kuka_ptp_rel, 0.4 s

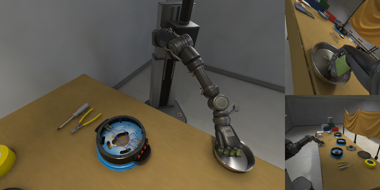R joints 106 -4 20 52 95 19 -95, 712 -15 23, 22 10 -97, 97 -12 21, 0, tips 19 42 96, 23 57 96, 7 50 64, -12 47 58, -25 45 53. Torso joints 664. Camera 909 -435 579, -73 16 -66, 20 98 2

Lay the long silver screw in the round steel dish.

PTP_REL {A1 -1.16, A2 -0.43, A3 -0.72, A4 -0.76, A5 -0.89, A6 -0.52, A7 1.36}
